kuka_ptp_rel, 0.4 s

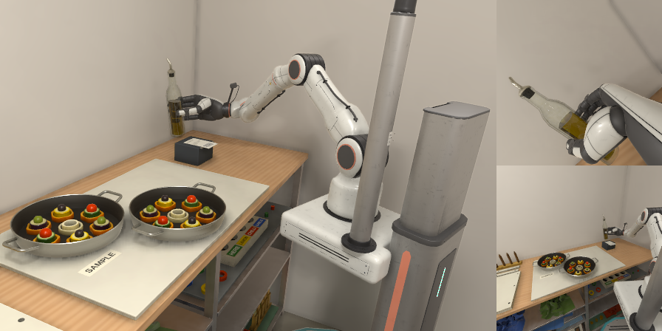R joints 14 51 77 89 70 -70, 871 65 185, 20 97 -17, 98 -19 7, 54, tips 21 29 176, 30 104 178, 6 104 178, -18 104 173, -39 101 155. Torso joints 530. Base. Camera -501 1053 599, 65 -68 -35, -70 -71 8

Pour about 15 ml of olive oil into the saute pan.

PTP_REL {A1 -1.02, A2 -13.02, A3 10.99, A4 -11.32, A5 -1.30, A6 -3.49}
GRIP(39.3)
